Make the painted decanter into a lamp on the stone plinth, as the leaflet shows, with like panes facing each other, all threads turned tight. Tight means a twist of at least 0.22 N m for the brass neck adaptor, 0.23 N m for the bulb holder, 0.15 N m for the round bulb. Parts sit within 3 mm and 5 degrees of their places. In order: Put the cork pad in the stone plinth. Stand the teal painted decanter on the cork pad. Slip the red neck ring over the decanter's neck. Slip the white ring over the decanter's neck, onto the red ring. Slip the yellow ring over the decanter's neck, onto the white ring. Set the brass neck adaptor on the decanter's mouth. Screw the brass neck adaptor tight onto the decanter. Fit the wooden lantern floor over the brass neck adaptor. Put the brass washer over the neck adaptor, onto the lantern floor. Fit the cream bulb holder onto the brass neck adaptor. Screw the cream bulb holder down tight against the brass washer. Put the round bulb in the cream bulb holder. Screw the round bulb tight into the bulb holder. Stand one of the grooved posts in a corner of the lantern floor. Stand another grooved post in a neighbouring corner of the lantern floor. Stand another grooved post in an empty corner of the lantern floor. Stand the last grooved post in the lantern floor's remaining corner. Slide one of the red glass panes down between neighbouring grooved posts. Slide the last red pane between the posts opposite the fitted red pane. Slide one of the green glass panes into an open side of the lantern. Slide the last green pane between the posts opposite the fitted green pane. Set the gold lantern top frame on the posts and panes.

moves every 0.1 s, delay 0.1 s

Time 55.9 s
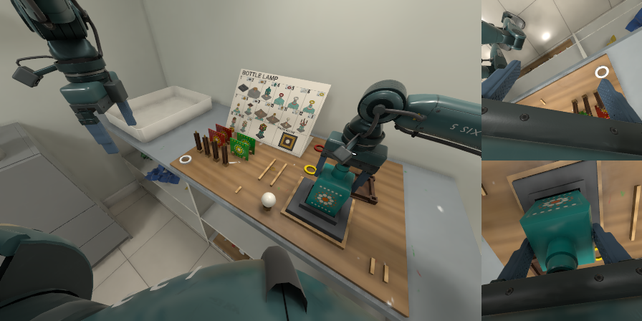C542 R563582321502600501418501558080e619531272 L428552333500600500484500599110e472472278 E511542

R500504500
hold
R500498500
hold
hold
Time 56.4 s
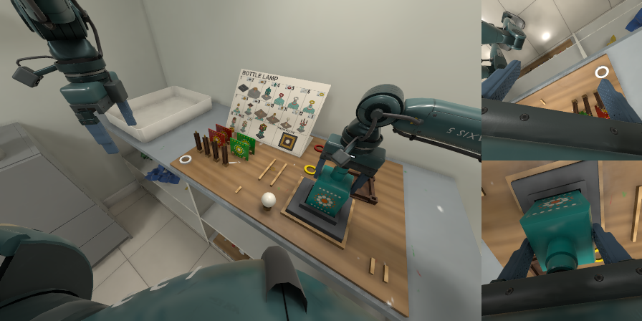C542 R563584321502600501418501558080e619531272 L428552333500600500484500599110e472472278 E511542

hold
hold
hold
R500500499500500500514
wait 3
R500499500
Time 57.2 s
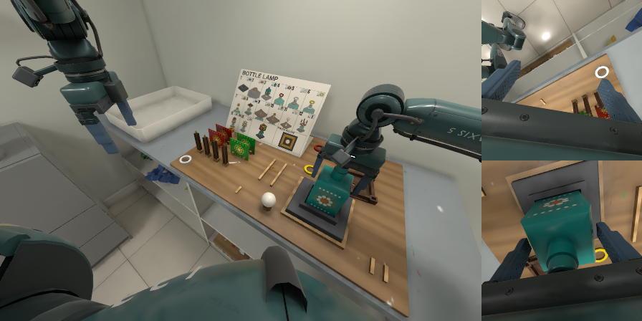C542 R563584321502600501418501558094e619531272 L428552334500600500484500599110e472472278 E511542

R500490500
R500479500
R504468501
R509461503
R517464505
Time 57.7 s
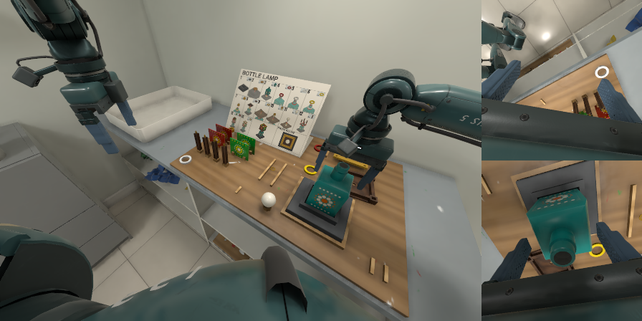C542 R563576321502600501418501558094e619528271 L428552334500600500484500599110e472472278 E511542

R523472506500500501500
R523484506
R520496505
R521511506
R525522507
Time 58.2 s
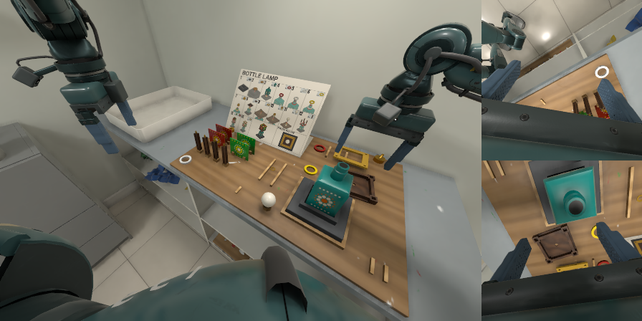C542 R574563324501600501418500558094e621525268 L428552334500600500484500599110e472472278 E511542

R529528509
R531529509
R525524507500500501500
R517517504
R509509502
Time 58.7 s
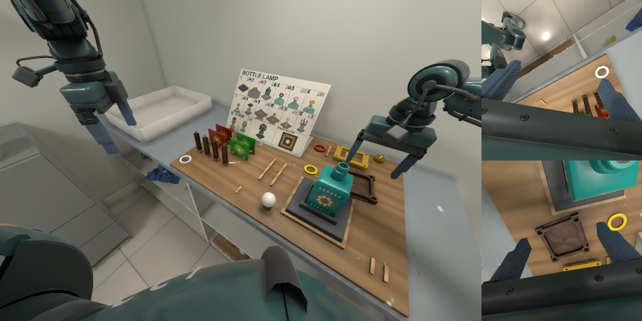C542 R588576328500600500418500558094e625531263 L428552334500600500484500599110e472472278 E511542

hold
hold
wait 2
B500500501
B500500509
B500500523
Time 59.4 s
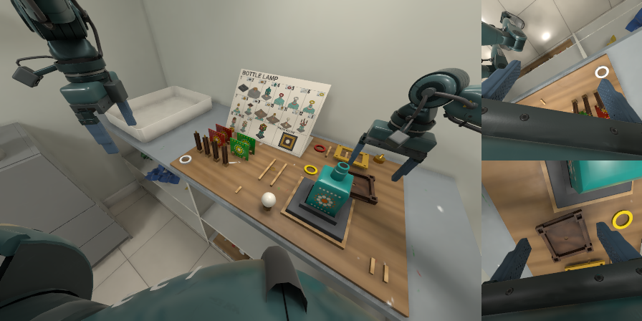C542 R590579329500600500418500558094e625532263 L428552334500600500484500599110e472472278 E511542

B500500540
B500501554
B500501564
B501501569
B501500569
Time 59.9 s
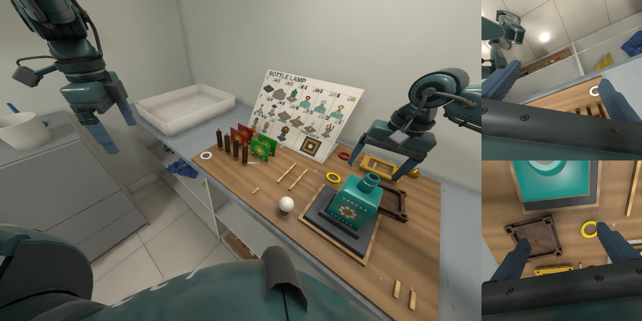C542 R590579329500600500418500558094e625532262 L428552333500600500484500599110e472472278 E511542

B500500566
B500500558
B500501545
B500501530
B500500514
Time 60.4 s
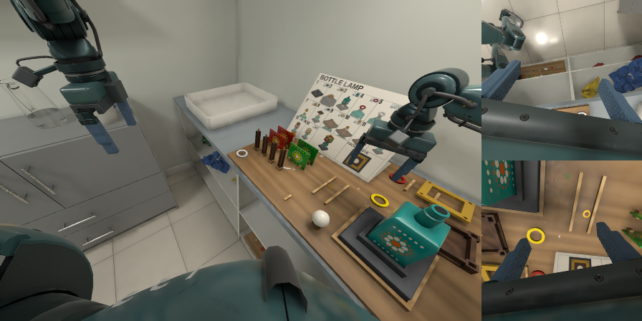C542 R590579329500600500418500558094e625532262 L428552334500600500484500599110e472472278 E511542

hold
hold
hold
hold
hold
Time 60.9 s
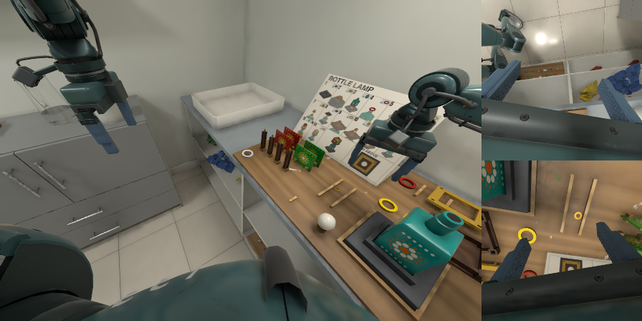C542 R590579329500600500418500558094e625532262 L428552334500600500484500599110e472472278 E511542

hold
E493500
E471501
E442501
E421502
E419502
E439501
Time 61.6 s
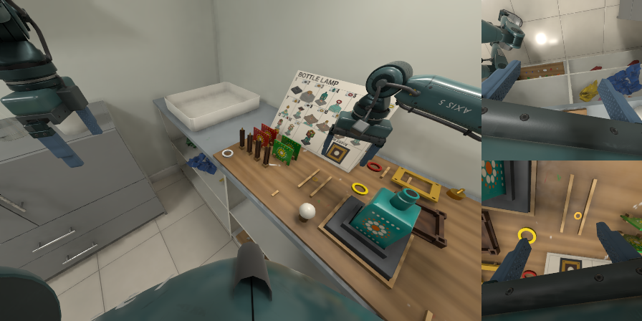C542 R570579344500600500409500541094e617532285 L410552318500600500466500594110e464472272 E500543

hold
hold
hold
hold
hold
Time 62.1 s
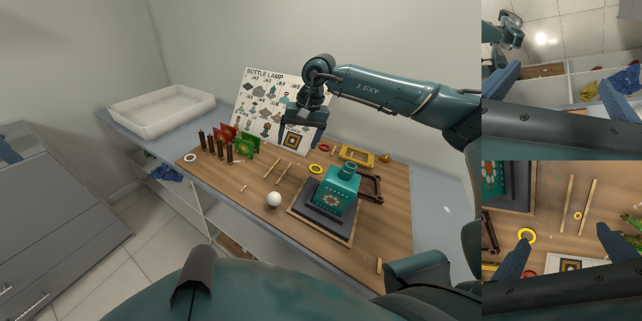C543 R545578356500600500402500521094e603532309 L394552297500600500447500585110e456472264 E488543

hold
R511503498498510501472
R523506497496521501500
R536510495495532502500
R544512494494540504500
R548514496494545506500
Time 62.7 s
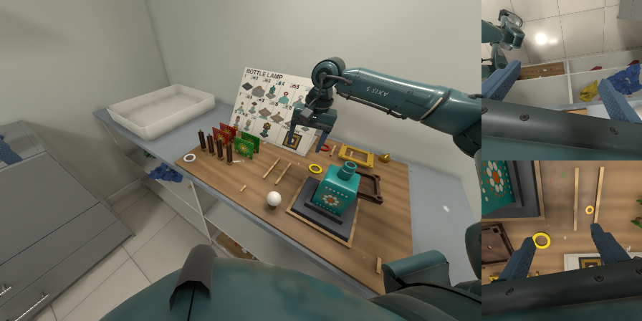C543 R553581355498600496412500547074e608534304 L394552297500600500447500585110e456472264 E488543

R549514502494547507500
R547515512495548507500
R543516522496547508500
R536516533498546508500
R531515543500547508500e497502505
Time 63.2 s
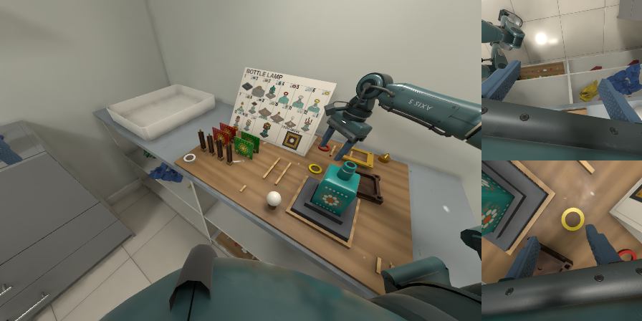C543 R578589359480598496479500598066e619538292 L394552297500600500447500585110e456472264 E488543

R526514549502547508500
R523513551503547508500
R522516549504544507500
R520517545505539505500
R515516535505529503500
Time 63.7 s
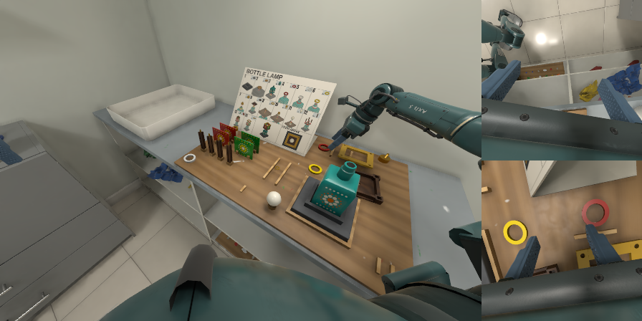C543 R593597384472594520561501580066e615541297 L394552297500600500447500585110e456472264 E488543

R510513523504519502500
R505508512503510501500
hold
hold
hold
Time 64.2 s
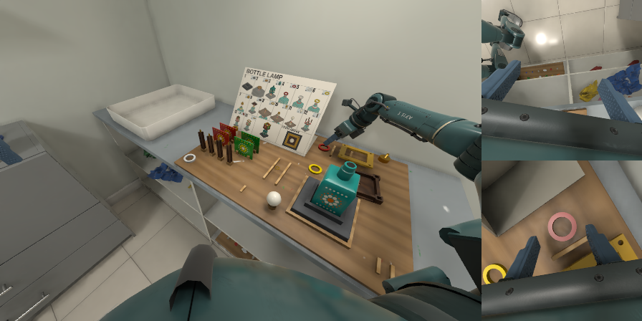C543 R598603394477591534583500556066e611543301 L394552297500600500447500585110e456472264 E488543

R497510504
R495520508
R493525509499500499500
R495521508
R497513505
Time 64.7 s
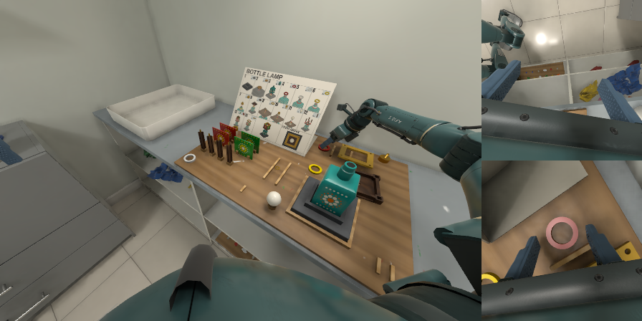C543 R596610397477591533583500556066e608546304 L394552297500600500447500585110e456472264 E488543

R498506503
R499502501
hold
hold
R500500500500500500460
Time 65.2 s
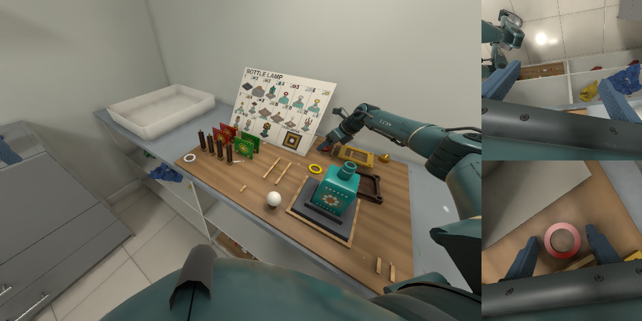C543 R595613398478592533583500556066e605548306 L394552297500600500447500585110e456472264 E488543

R500500500500500500460
R500500500500500500460
R500500500500500500460
R500500500500500500490
R500500500500500500490
R500500500500500500490
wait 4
R500489499
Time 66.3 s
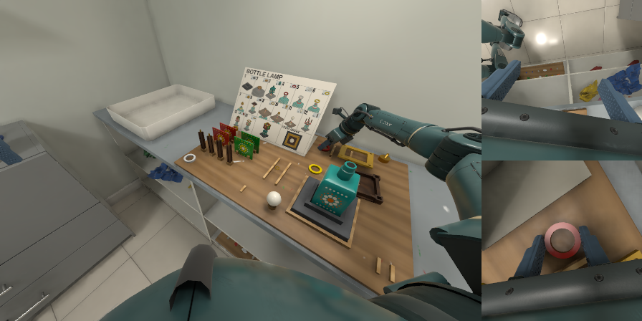C543 R595613398478592533583500556048e605548306 L394552297500600500447500585110e456472264 E488543

R499478498
R498467494500498500500
R496462489500497500500
R492459481500495501500
R489459472500493501500
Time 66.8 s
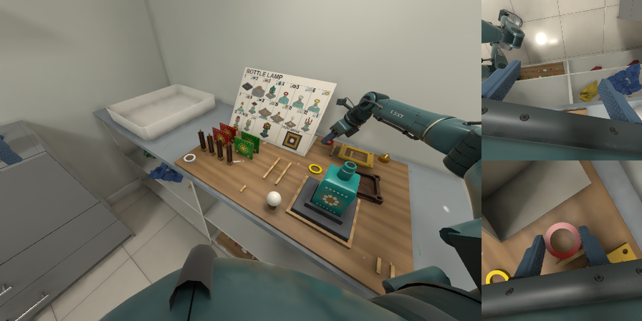C543 R594601396477592533581500558048e610543302 L394552297500600500447500585110e456472264 E488543

R486465464500491500500
R483470458500489500500
R482474455499487500500
R482475454499487501500
R481476454499487501500
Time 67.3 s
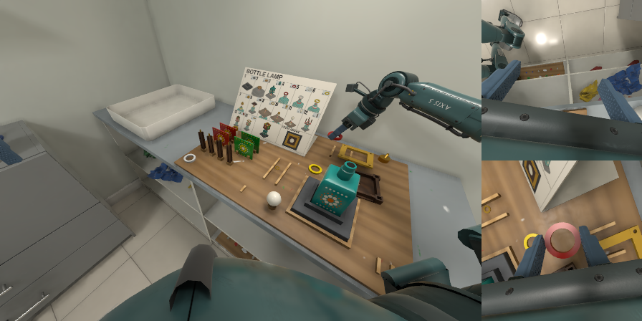C543 R587583377472591529570499571048e622537288 L394552297500600500447500585110e456472264 E488543

R481476454499488500500
R481475454499488500500
R482476453499487501500
R482475453499487501500
R482476454499487500500
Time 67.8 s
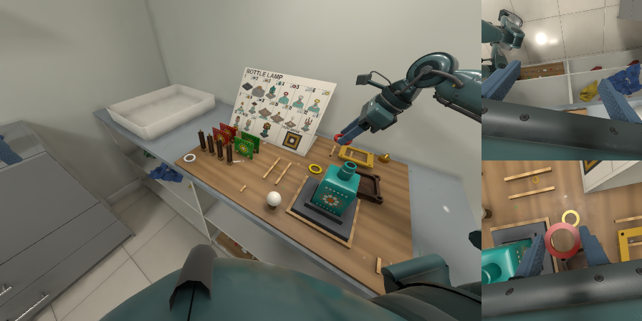C543 R577569352466591522553499585048e628536274 L394552297500600500447500585110e456472264 E488543

R481480453499487500500
R481484452499487501500
R483490457499488501500
R486496464500490500500
R490504477500494500500e503504490
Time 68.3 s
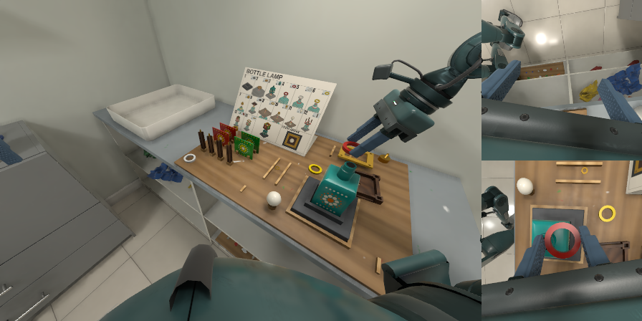C543 R568560328462591514533500594048e631536264 L394552297500600500447500585110e456472264 E488543

R495510489499497501500e502504493
R498508496e502502497
Re501500499
hold
hold
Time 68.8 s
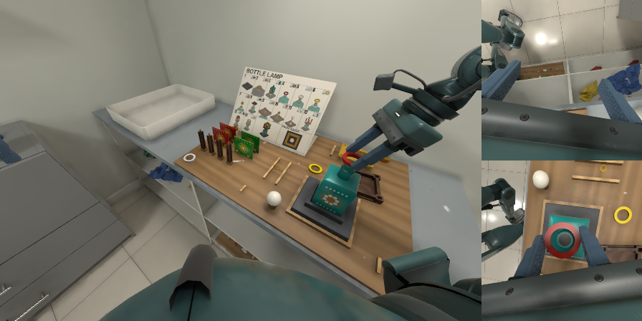C543 R565562321461591511527500596048e632536260 L394552297500600500447500585110e456472263 E488543

hold
R500502501
R501503501
R502503501501500499500
R502503501
R500504500
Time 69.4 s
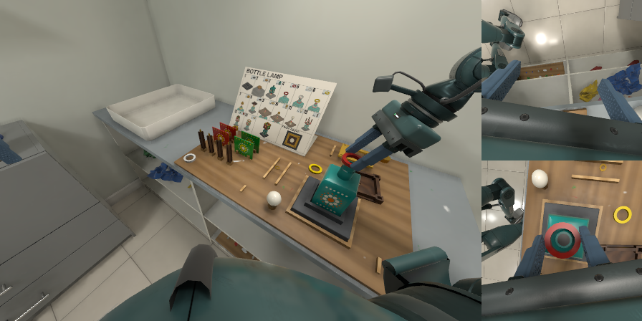C543 R566563322461591511527500596048e632536260 L394552297500600500447500585110e456472263 E488543

R500505500
R500505500
R500505500
R500505500
R500505500
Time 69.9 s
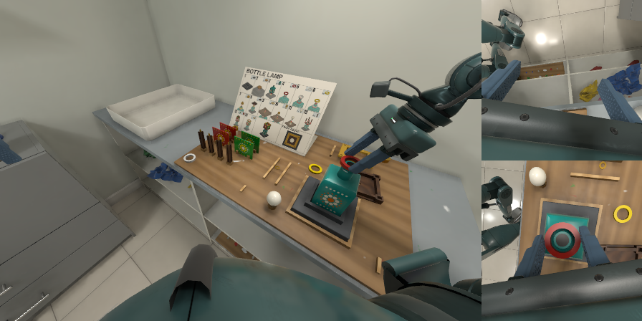C543 R566565322461592511527499596048e632537259 L394552297500600500447500585110e456472263 E488543

R500505500
R500506500
R500506500
R500505500
R500503500
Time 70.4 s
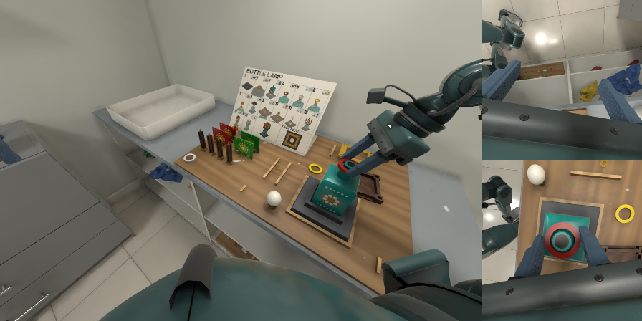C543 R566568322461592511527499596048e632537258 L394552297500600500447500585110e456472263 E488543

hold
hold
R500506500
R500512500
R500515500
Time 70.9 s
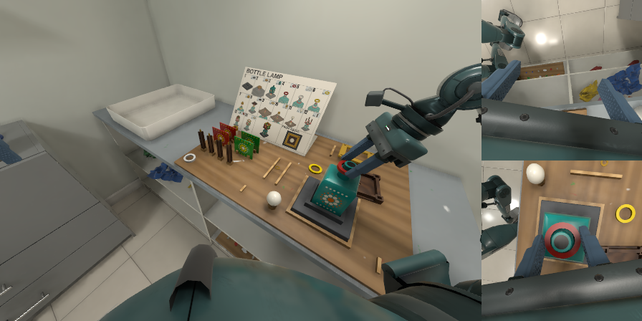C543 R566570322461592511527499596048e632537257 L394552297500600500447500585110e456472263 E488543

R501513500500500500514
R500507500
hold
hold
hold
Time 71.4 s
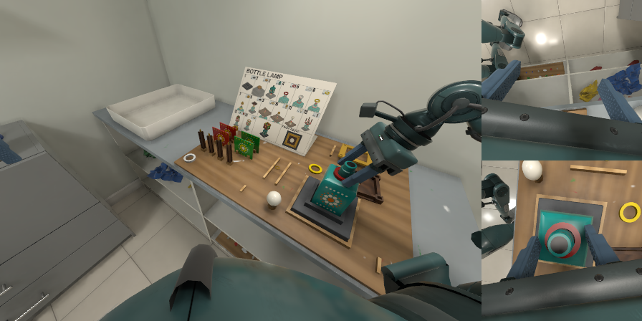C543 R566575322461592511527499596062e632537256 L394552297500600500447500585110e456472263 E488543

hold
R500491500
R500482501
R501478503499499499500
R502478506499499497500
R503480509498500493500
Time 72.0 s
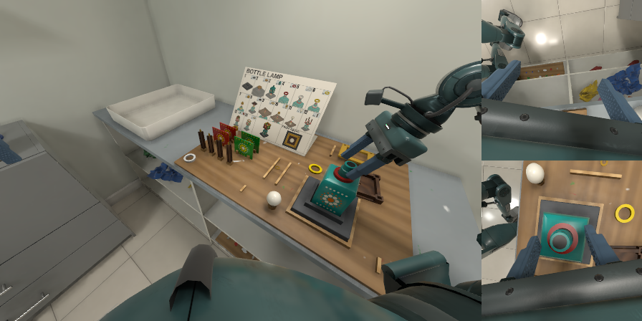C543 R566568323462592511526500596062e632536258 L394552297500600500447500585110e456472264 E488543

R503482512497500489500
R504482515495500486500
R506481518495500484500e484488543
R506481519496500484500e483485539
R505482517496500485500
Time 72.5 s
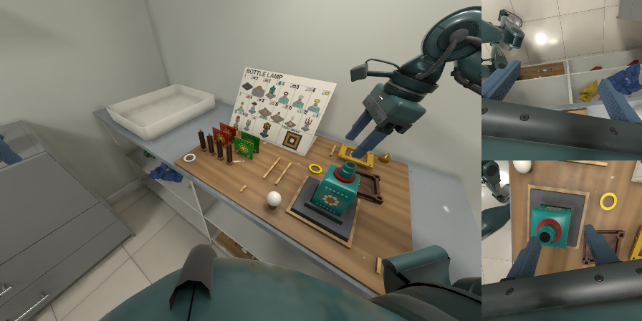C543 R568558330484599504526500596062e627534276 L394552297500600500447500585110e456472263 E488543

R504487512497500488500
R503491508498500492500
R502496504
R500499502
hold
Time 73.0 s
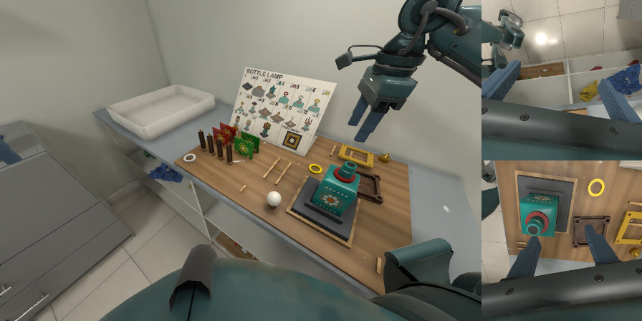C543 R570552335500600500527500596062e621528288 L394552297500600500447500585110e456472264 E488543

hold
B500500499
B498498491
B495494477
B491490460
R502500499500500500500 B488487446
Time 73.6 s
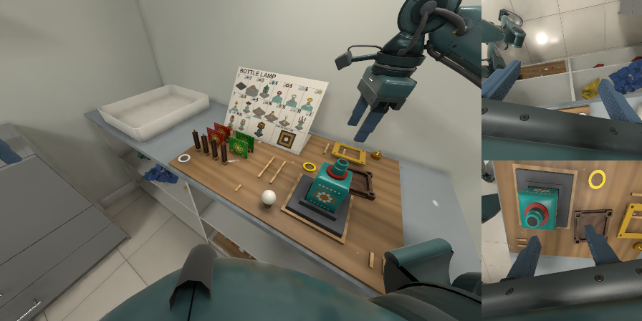C543 R570552335500600500526500596062e619528290 L394552297500600500447500585110e455472263 E488543

B486485436
B485483431
B484483431
B485485435
B487487443
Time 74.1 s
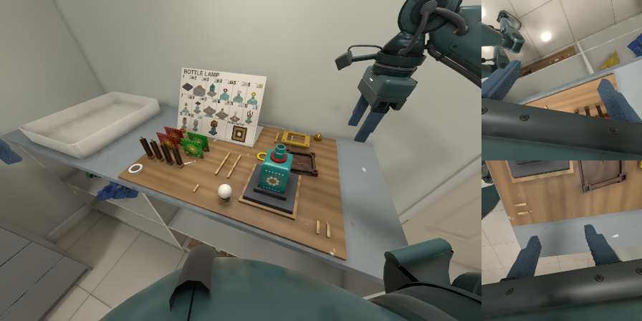C543 R570552335500600500526500596062e618528292 L394552297500600500447500585110e453472263 E488543

B490489454
B493492469
B497497486
B499498490
B500494480
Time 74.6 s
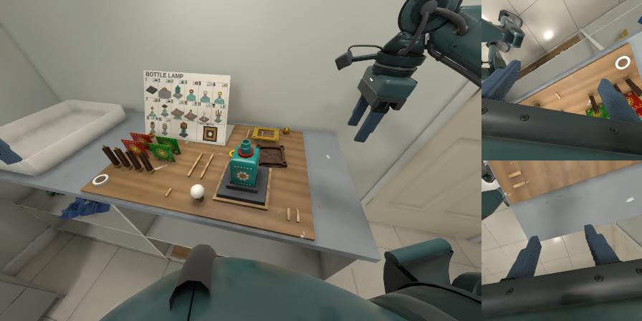C543 R570552335500600500526500596062e621528289 L394552297500600500447500585110e456472264 E488543

B499489463
B497484448
B496481438
B496479431
B496479429
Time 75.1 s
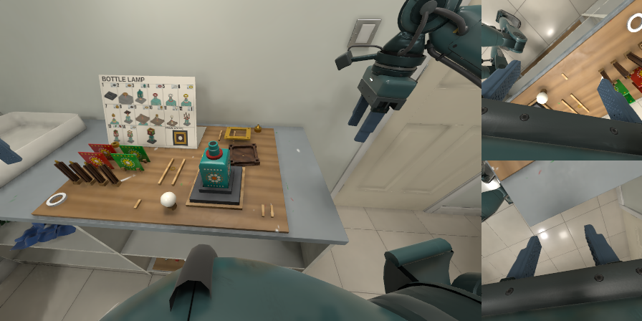C543 R570552335500600500527500596062e618528291 L394552297500600500447500585110e454472262 E488543

B496479431
B496481439
B497484448
B498489461
B499494476
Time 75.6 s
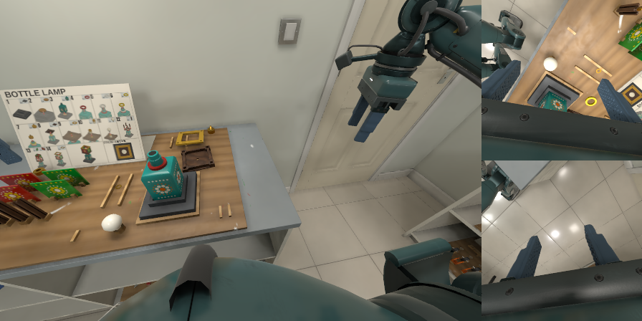C543 R570552335500600500526500596062e619528290 L394552297499600500447500585110e454472263 E488543

hold
hold
hold
hold
hold
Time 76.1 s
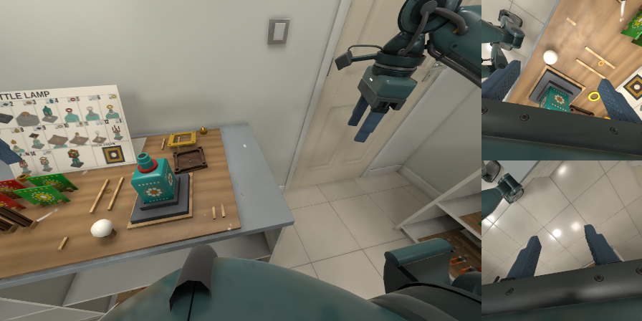C543 R570552335500600500526500596062e621528288 L394552297500600500447500585110e456472264 E488543

E506500
E527500
E556500
E580500
E585500
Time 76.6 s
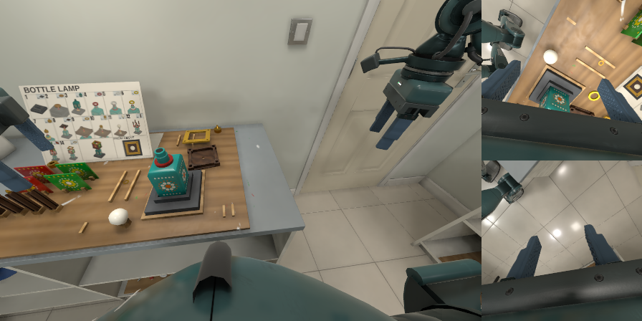C543 R583552325500600500539500592062e627528272 L404552311500600500459500591110e460472269 E496543

E568500
hold
hold
hold
hold
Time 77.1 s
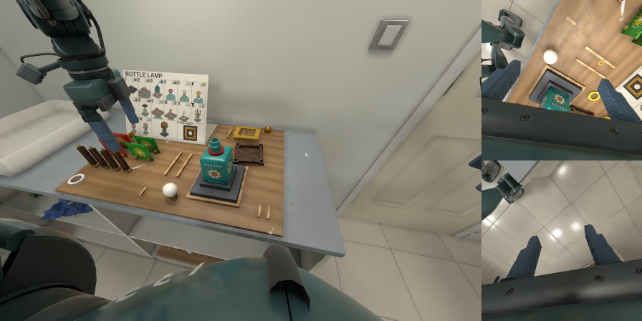C543 R606552298500600500563500578062e634528235 L430552335500600500485500599110e473472279 E512543

hold
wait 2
L491505502500498500460
L480511504500495500460
L468517506500492500461
L460520508500490500500
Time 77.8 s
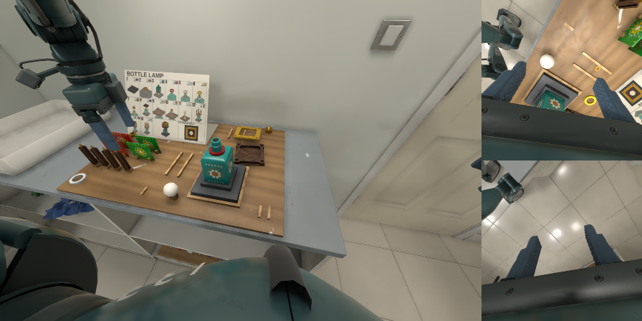C543 R606552298500600500563500577062e634528234 L425555336500600500481500598091e470472282 E512543

L456523508500490500500e467508527
L455524508500489500500e465510527
L454524509500489501500e465513526
L454524509500489501500
L454524509501489501500
